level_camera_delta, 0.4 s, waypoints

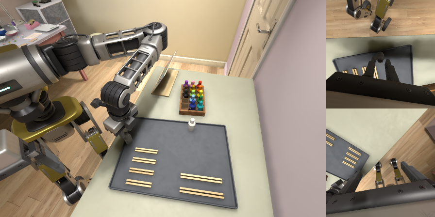R -268 293 69, 0 100 0, -79 0 -62, 110. L -163 476 304, -12 99 8, 53 0 85, 26. Base. Camera 560, -3 75 66, 100 4 0

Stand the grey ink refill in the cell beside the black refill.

R500500500 L500519500500500500500 B500500500
